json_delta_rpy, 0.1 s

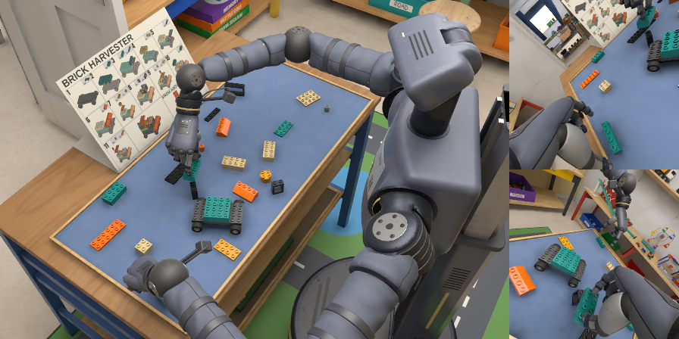R 575 -43 849, 0 0 -100, -5 100 0, 21, tips 15 23 124, 15 73 125, 6 44 66, -10 41 60, -21 40 54. L 548 296 809, 0 0 -100, -87 50 0, 56, tips 15 2 125, 15 -95 126, 6 -44 74, -10 -40 66, -21 -39 59. Base. Camera 191 772 1859, 17 -63 -76, -97 -25 0

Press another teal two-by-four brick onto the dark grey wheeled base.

{"right": {"position": {"x": -11.1, "y": 24.1, "z": 3.8}, "rotation": {"roll": 0.1, "pitch": 0.0, "yaw": 1.6}, "grip": 0.06}}
